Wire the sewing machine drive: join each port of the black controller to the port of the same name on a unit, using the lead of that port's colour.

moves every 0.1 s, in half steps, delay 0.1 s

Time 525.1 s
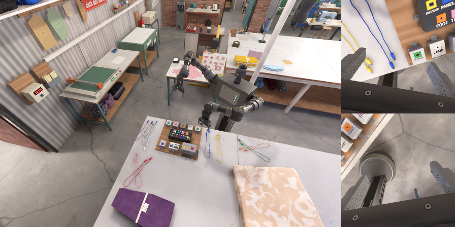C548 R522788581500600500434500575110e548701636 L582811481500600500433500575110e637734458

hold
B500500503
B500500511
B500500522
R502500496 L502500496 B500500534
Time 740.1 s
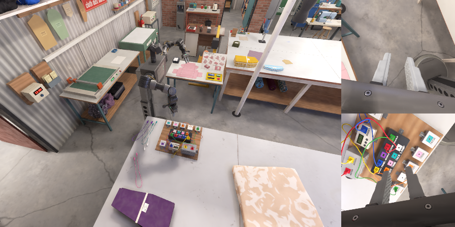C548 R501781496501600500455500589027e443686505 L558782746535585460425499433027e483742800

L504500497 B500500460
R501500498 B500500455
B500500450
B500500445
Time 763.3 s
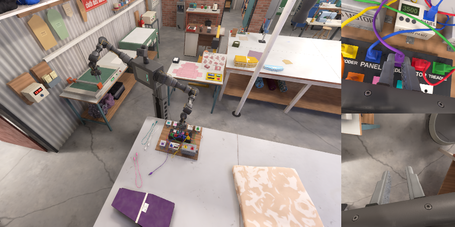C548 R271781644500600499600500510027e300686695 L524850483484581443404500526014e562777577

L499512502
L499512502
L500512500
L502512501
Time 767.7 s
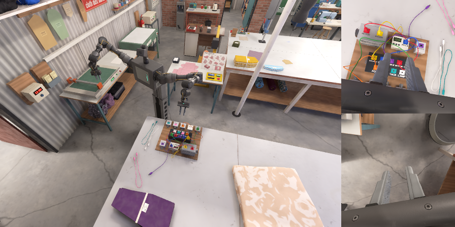C548 R271781644500600499600500510027e300686695 L525773490485581443403500526027e569727579

hold
hold
B500500498
B500500492
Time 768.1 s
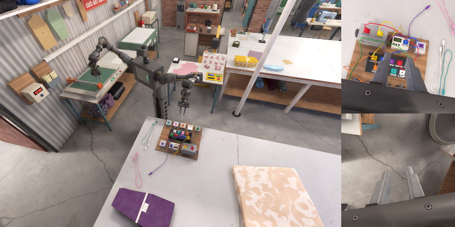C548 R271781644500600499600500510027e300686695 L525773490485581443403500526027e569728579

B500500483
B500500474
R499500502 L498500499 B500500465
R498500504 L496500500 B500500457
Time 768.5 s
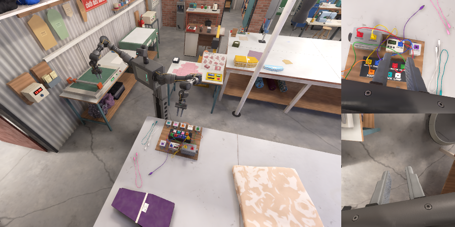C548 R271781653500600499600500504027e302686701 L517774485482581444405500531027e566728574

B500500449
L497498501500502500500 B500500443
R501500503 B500500436
B500500432
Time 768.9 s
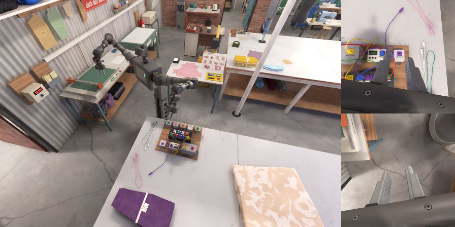C548 R273781679500600499599500488027e311686720 L489773475473581448411500546027e553728555

R501500503 L500500500 B500500426
B500500422
L497500501 B500500419
B500500417
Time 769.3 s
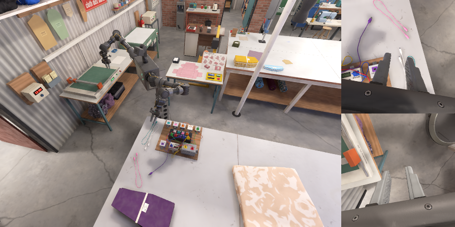C548 R284781715500600499594500467027e329686746 L449774467462581455424500565027e530728533

B500500417
B500500416
B500500417
B500500419
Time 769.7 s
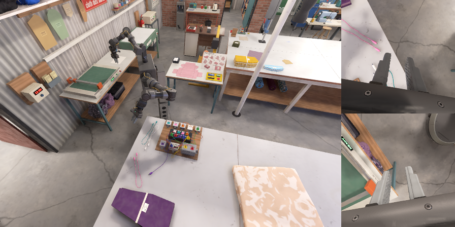C548 R305781751500600499583500445027e356686769 L404774470452581466442500582027e498728513

B500500421
B500500426
B500500430
B500500435
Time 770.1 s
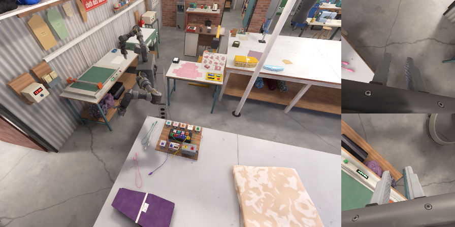C548 R331781778499600499568500427027e386686784 L364773482445581478462500593027e465728502

B500500441
L503500499 B500500448
B500500456
R499500497 B500500464
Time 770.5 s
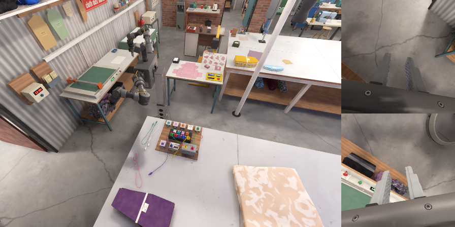C548 R355781794499600499555500417027e411686791 L337773497442581487479500598027e439728500

L502500496 B500500472
B500500481
R498500499 B500500490
R496500498 L503500499 B497500497
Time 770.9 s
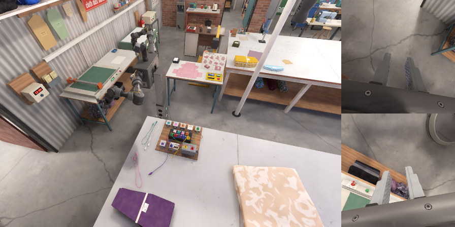C548 R366781799499600499549500413027e424686793 L326773504442581492486500599027e426728500

B489500500
R501498498 B478500501
L508498497 B466500500
B455500500
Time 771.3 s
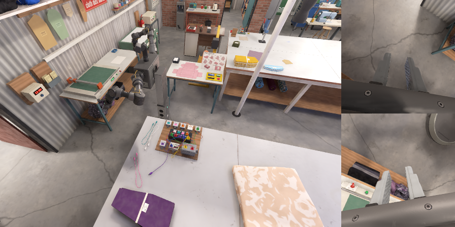C548 R370781798500600499549499413027e428686792 L330774503442581492486500599027e430728499

B446500500
B440500500
B436500500
B434500500
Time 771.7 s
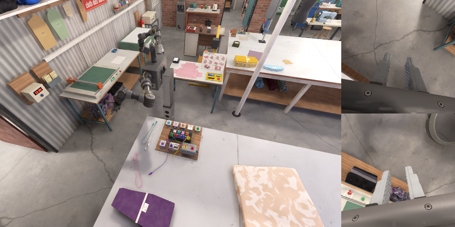C548 R394781791499600499549500413027e449686786 L355773496442581492486500599027e451728493

L500500500500498500500 B434500500
B437500500
B441500500
B448500500
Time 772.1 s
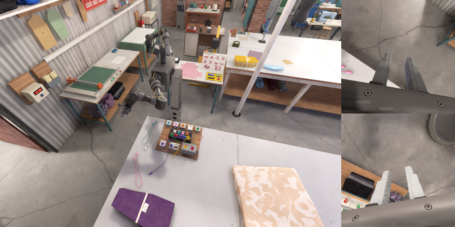C548 R421781784499600500549500413027e476686778 L382773489441581491485500599027e478728486

B456500500
B468500500
B479500500
B491500501
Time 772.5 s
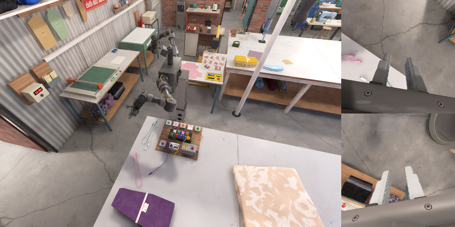C548 R438780779499600500549500413027e495686773 L399773484441580491485500599027e496728480

B498500509
B501500524
B501500543
R500498496 L504500495 B500500557
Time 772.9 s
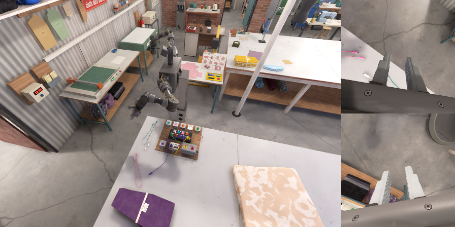C548 R431781776499600499552500415027e493686772 L405773480442581488481500598027e502728480

L508500493 B500500563
R503496495 B500500561
B500500554
B500500540
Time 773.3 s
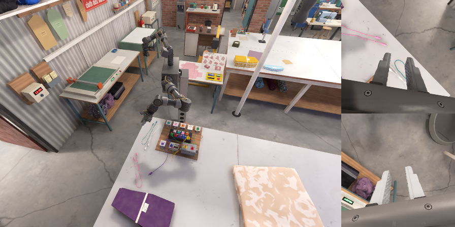C548 R407780758499600499567500426027e467686767 L435774462445581479464500593027e529727481

L496498505 B500500524
R500502504
R505500504 L496500503
L499500502
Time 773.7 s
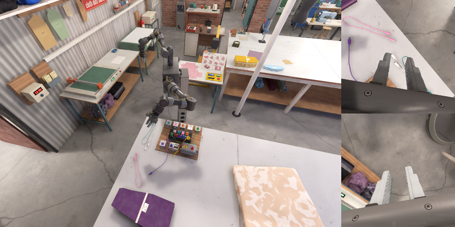C548 R398781752500600499571500430027e456686763 L444773458446581475458500591027e541728483

R502500501
hold
hold
R500502500 L500502500
R500510500e500510500 L500510500e500510500
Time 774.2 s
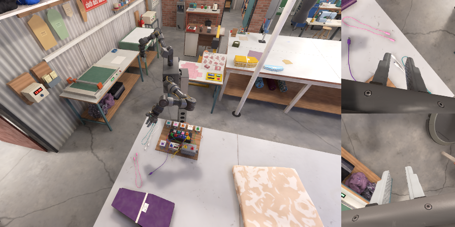C548 R399781753499600499571500430027e457686763 L444774459446581475458500591027e540727483

R502522501e500522500 L500522500e500524500
R500534500e500536500 L500534500e500536500
R500544500e500544500 L500544500e500544500
R500556500e497552501 L500556500e502550501
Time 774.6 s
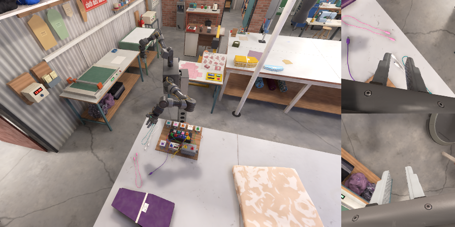C548 R399785753499600499571500430027e457690763 L444777459446581475458500591027e540731482

R500558500e496554503 L500558500e502552501
R500552500e497550501 L500552500e500548500
R500546500e500546500 L500546500e500546500
R500544500e500544500 L500544500e500546500
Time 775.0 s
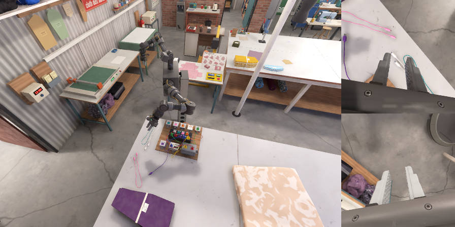C548 R399796753500600499571500430027e456700763 L444788459446581475458500591027e540741483

R500544500e500544500 L500544500e500544500
R500542500e500542500 L500542500e500544500
R500540500e501542498 L500540500e500542500
R500544500e500544500 L500544500e500544500
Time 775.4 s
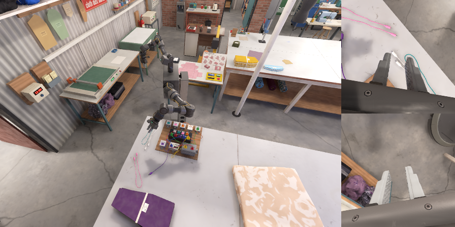C548 R399804753499600499571500430027e456709763 L444797459446581475458500591027e540750483

R500544500e500544500 L502544501e500544500
R500544500e500546500 L500544500e500544500
R500546500e500546500 L500546500e500546500
R500544500e500544500 L500544500e500546500
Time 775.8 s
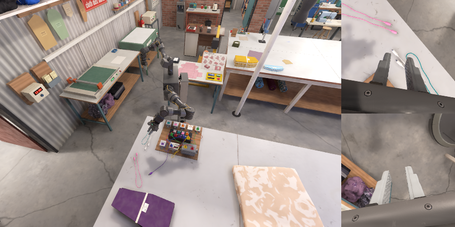C548 R399813753499600499571500430027e456717763 L444806459446581475458500591027e540759483

R500542500e500544500 L500542500e500544500
R500542500e500544500 L500542500e500544500
R500544500e500544500 L500544500e500544500
R500540500e501542498 L500540500e500542500
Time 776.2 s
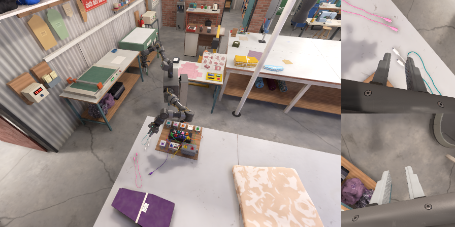C548 R399822753499600499571500430027e457726763 L444814459446581475458500591027e540767483

R500530500e504538497 L500530500e500538500
R500518500e504524497 L500518500e500526500
hold
hold
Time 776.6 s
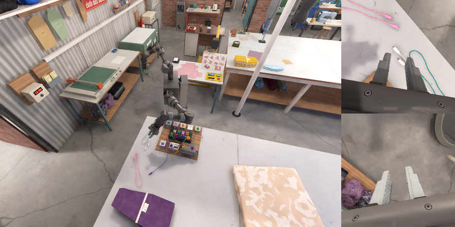C548 R399828753499600499571500430027e457733763 L444821459446581475458500591027e540775483

hold
hold
hold
L503506488493508497500
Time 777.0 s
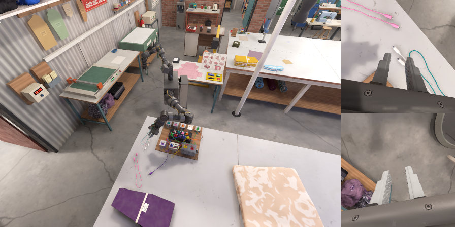C548 R399828753499600499571500430027e457733763 L444821459446581475458500591027e540775482

L504512473484520492500
L504522453470534488500
L504528440460546486500
R500500500 L505532429452554484500
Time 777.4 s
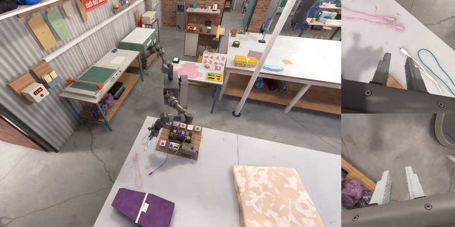C548 R399828753499600499571500430027e457733763 L444824452447580473474515595027e540775482

L505534425449558482500
L507534424448558480500
L507532426447558477500
L506532427445558476500
